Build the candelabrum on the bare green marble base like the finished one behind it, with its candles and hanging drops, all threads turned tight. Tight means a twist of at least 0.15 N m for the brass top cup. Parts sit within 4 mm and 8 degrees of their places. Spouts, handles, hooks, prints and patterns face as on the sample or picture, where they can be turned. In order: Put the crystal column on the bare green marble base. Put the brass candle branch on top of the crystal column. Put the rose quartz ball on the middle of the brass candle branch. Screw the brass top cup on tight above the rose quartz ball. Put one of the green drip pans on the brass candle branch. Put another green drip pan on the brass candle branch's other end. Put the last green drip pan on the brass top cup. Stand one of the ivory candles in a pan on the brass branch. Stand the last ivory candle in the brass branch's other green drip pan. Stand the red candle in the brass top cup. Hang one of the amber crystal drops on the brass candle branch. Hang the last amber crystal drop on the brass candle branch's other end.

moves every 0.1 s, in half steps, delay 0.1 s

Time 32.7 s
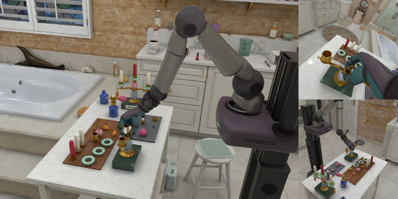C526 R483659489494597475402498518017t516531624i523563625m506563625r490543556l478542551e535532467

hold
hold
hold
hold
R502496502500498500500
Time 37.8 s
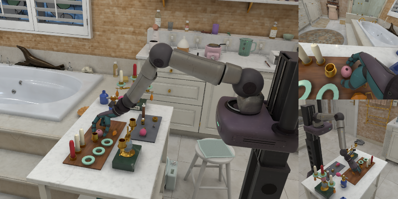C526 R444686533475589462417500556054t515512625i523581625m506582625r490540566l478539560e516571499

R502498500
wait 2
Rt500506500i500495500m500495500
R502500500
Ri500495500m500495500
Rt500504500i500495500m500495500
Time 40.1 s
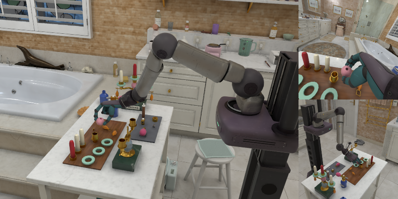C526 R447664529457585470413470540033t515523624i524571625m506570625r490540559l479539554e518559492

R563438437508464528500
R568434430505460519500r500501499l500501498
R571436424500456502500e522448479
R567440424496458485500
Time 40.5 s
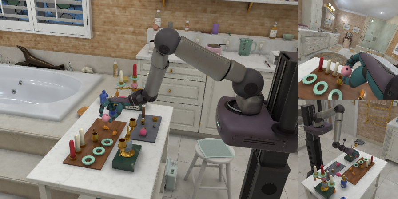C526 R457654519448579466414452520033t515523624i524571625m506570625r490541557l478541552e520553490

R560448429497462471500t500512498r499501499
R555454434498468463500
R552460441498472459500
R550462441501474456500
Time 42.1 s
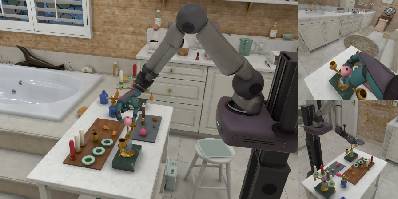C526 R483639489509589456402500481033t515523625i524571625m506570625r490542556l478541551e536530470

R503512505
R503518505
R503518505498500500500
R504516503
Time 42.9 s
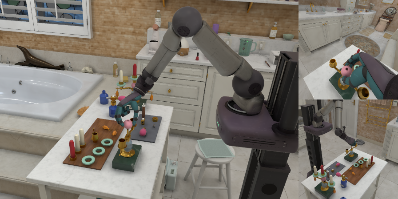C526 R483644489509589454402500480033t515523625i524571625m506570625r490542556l478541551e533533472

hold
R504516501
R504534501
R504548503
R502550502
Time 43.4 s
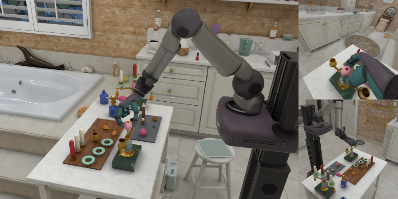C526 R483647489509589454402500480033t514523625i523571625m506570625r490542556l478541551e531536473

R502540500
R502530500t502511497i500494499r500501500
R502516500
R502508502
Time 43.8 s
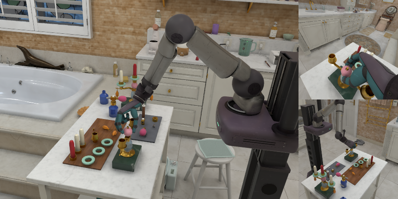C526 R483654489509589454402500480033t515523624i524571625m506570625r490542556l478541551e528540474

hold
hold
R502502500t501509499i499496499m499495499
Rt500503500i500499500m500498500
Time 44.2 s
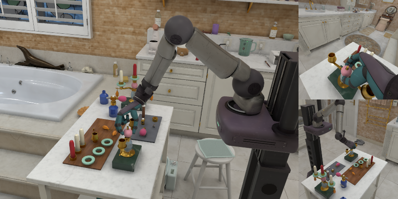C526 R483655490509589454402500480033t515523624i524570625m507570625r490543556l478541551e527541474

Rt500499500i500501500m500501500
R504498501t500497500i500503500m501504500
R503482509t500495500i500505500m500506500
R499464520t500489500i500511500m500512500r500499502l500500503
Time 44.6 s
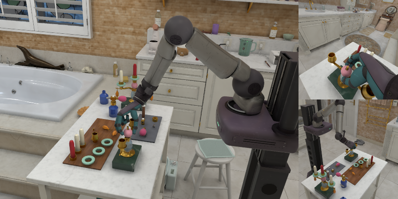C526 R483655490509589454402500480036t515520624i524572625m506571625r490543556l478541551e527541474

R487456532504502501500t500492500i500509500m500509500r500498506l500499503
R473462540508506501500r500499504l501498506e509488495
R450490547516510503500t500499500m500501500l500499504
R429516551524514504500r500500502l500500503
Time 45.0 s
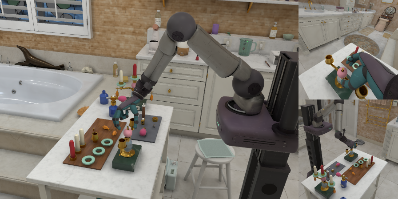C526 R481649494508589456402500481055t515512624i524582625m507582625r490541561l478540554e529538474

R410540554532516505500l500500502
R399548559538520504500r500500502
R395550560540522504500r500500502
R393550560542522503500r500500502l501500501e467572468
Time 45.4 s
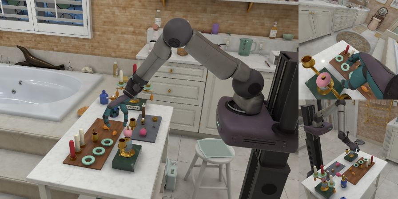C526 R465655505503596473400501491056t515511624i524582625m507582625r490541563l478540558e524546471

R393548560540522502500r500500502l501500501e466578474
R398542556536518502500e467582480
R415532547526514502500r500499501
R439520537518510501500r500499501
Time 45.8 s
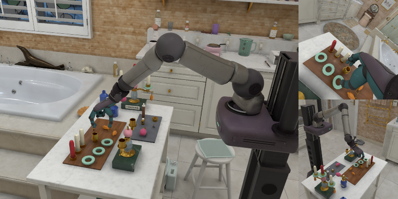C526 R449662514501600492400501502056t515511624i524582625m507582625r490541565l479539559e520556468

R466510523
R484504512
hold
hold
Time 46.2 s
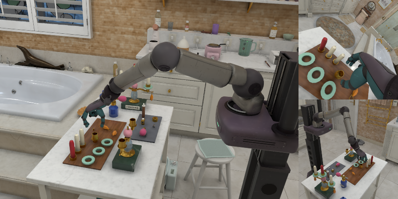C526 R441665519501600500400501506056t515511624i524582625m507582625r490540566l479539559e517563468

hold
R504516503502500500500t500505500i499495500m500495500
R504536503
R503560505t500505500i500495500m500495500
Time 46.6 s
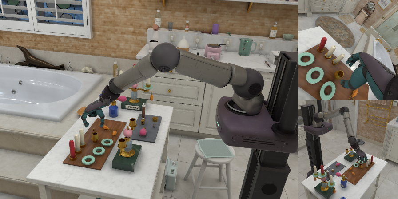C526 R440667519500600500400500506051t515513624i524580625m507579625r490540566l479539559e517563468

R501570504500500502500t500501500i500499500m500499500
R502562502t500505500i500498500m500497500
R504548503t500502500i500498500m500499500
R504528501t500504500i500497500m500497500
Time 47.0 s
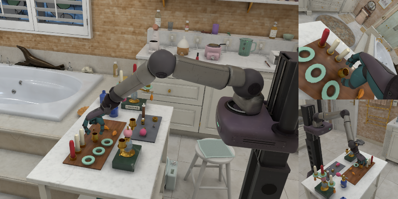C526 R440678520500600500400500506042t515518624i524576625m506575625r490540566l479539559e515571471

Rt499500500i500499500m500501500
R502504500
Rt500499500m500501500
hold
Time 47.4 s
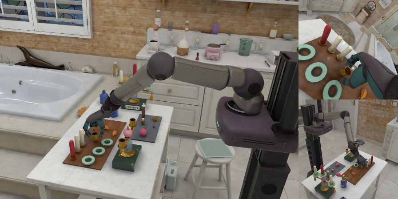C526 R440680520500600500400500506041t515519624i524575625m507576625r490540566l479539559e514572471

hold
Rt500505500i500495500m500495500
R502500500
Rt500505500i500495500m500495500
Rt500505500i500495500m500495500
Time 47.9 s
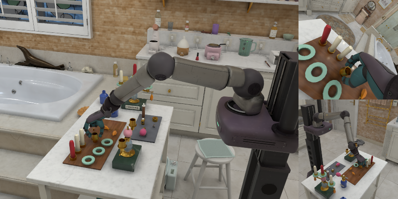C526 R440680520500600500400500506034t515522624i524571625m506571625r490540566l479539559e514572471

Rt500504500i500495500m500495500
Rt500504500i500495500m500495500
Rt500505500i500495500m500495500
Rt500500499i500499500m500495500
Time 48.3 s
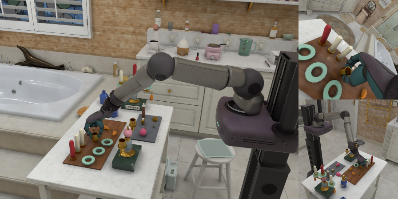C526 R440681520500600500400500506025t515526625i524566626m506566625r490540566l479539559e514572471

Rt500502499i500498499m500499499
R502496502t500507499i499497499m500498499r500500499
R502482502t501513497i499495498m500497498r500500497l500500497
R504460501500498500500t501510498i499496499
R515430492500488500500i500495499r500500497l501500497e512454486
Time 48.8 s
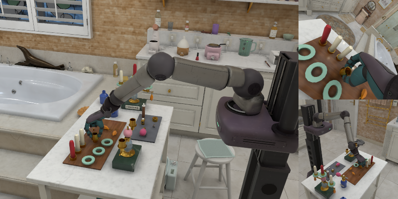C526 R440680520500600500400500506023t515527625i524565625m507565625r490540565l479539558e514572471

R529408480500474500500r500500497l501501498
R543396470500462500500t501510498i499494499m499495499l501501498
R550396466500456500500t501511497i499493498m499495498r500500497l500500498
R552402464500454500500t501512497m500494498l500500498
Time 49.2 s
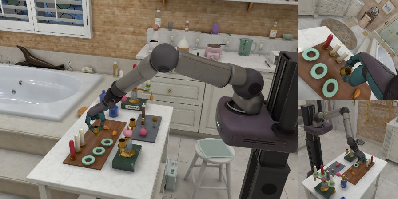C526 R444667517499600501400500495022t515528624i524565626m506565625r490540561l479540555e517562469

R552408464500452500500r500501497l500500498
R550412466498452498500m500495498l500501498
R550414467498452498500r500501498l500501498
R547416469498452498500
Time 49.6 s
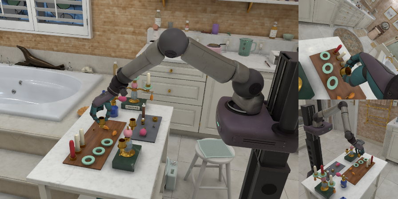C526 R452651511499600501405499468022t515528624i524564625m507564625r490541558l479540552e524549468

R545420471500450500500
R543422470500450500500r500501499l500501499
R543422470500452498500
R545422471498452498500
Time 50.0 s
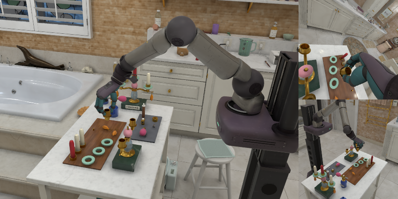C526 R459638505499600501418500443022t515528624i524564625m506564625r490541557l478541551e529539468

R545422471498452498500r499502499e529466497
R545422471498452500500
R546422469500452500500
R550422466500452500500
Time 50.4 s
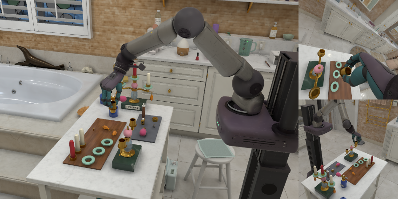C526 R467625500500600500437500423022t515528624i524564625m506564625r490543556l478542551e535532467

R554426464500452498500
R557444463498456498500
R557470461498460498500
R550514466498462498500
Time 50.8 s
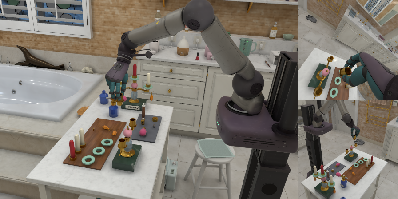C526 R475613494500600501460500408022t515528624i524564625m506564625r490543555l478542550e542526466

R541554472500462500500
R527590484500462500500
R515608492500464500500
R508596499500472500500
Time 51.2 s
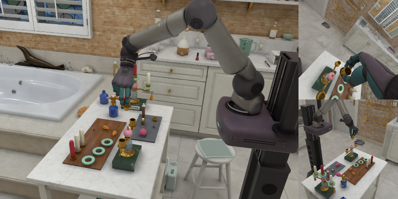C526 R482621489500600500484500401022t515528624i524564625m506564625r490543555l478542550e539529465

R504572501
R504540503
R504518501
hold
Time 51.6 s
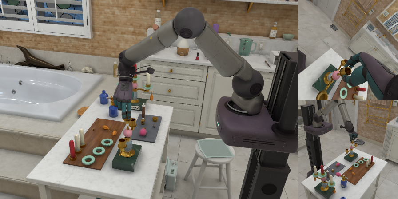C526 R483634488500600500494500400022t515528624i524564625m506564625r490543555l478542550e534534466

hold
hold
R504508503
R503516505
R503522505
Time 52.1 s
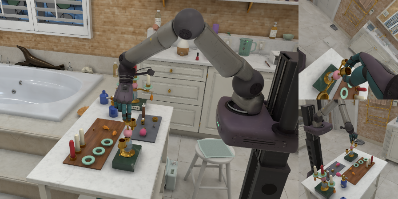C526 R483635488500600500494500400022t515528624i524564625m506564625r489543555l478542550e534534466

R504522503
R504520503
R504518501
R502512502
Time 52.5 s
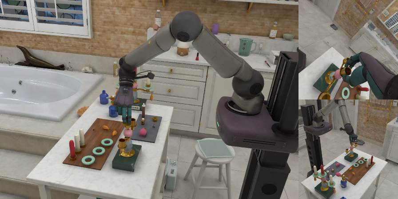C526 R483639489500600500493500400022t515528624i524564625m506564625r489543555l478542550e532536466

hold
R502502500
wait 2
R502502500500516500500
R502502500500536500500
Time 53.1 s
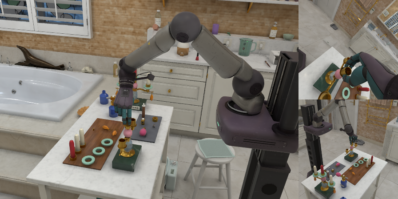C526 R483640489500600500494500400021t515527624i524564625m506564625r490543555l478542550e532537467

R502502500500570500500
R502502500500600500500
R502502500500622500500e551458458
R502502500500632500500
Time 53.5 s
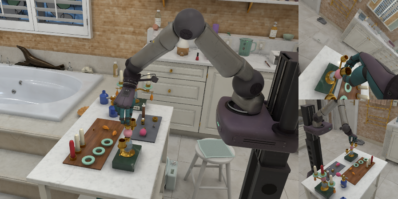C526 R483640489500600500462500407021t515527624i524564625m506564625r489543555l478542550e535533465

R504502501500634500500
R504502503500636502500
R504502503500636502500e570472430
R504502501502632500500
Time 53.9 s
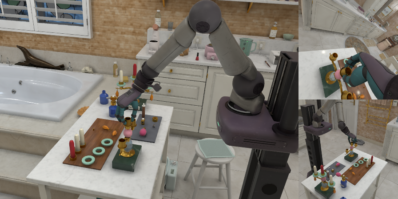C526 R483640489500600500405500468022t515527624i524563625m506563625r489543555l478542550e549524453

R504502501502616500500
R504502501502596500500
R504502503500582500500
R502500502500582502500e508464574
